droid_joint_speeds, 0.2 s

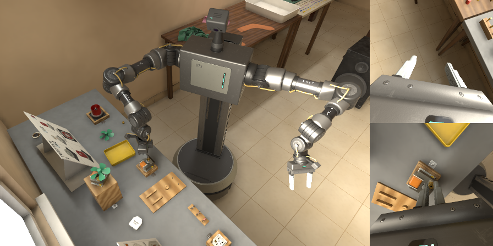R joints 96 25 -112 96 -70 3 48, 533 -202 91, 0 0 -100, -93 -38 0, 13. L joints -30 100 13 122 -54 -33 -29, 447 573 156, 50 29 -82, 50 -87 0, 73. Torso joints 744. Base. Camera 1200 288 1216, -63 -25 -73, -38 92 1

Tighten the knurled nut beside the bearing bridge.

[-0.01, 0.00, 0.01, -0.02, 0.00, 0.00, 2.20, 1.00, 0.00, 0.01, 0.00, 0.00, 0.00, 0.01, 0.01, 0.34, -0.004, 0.000, 0.000, 0.00]
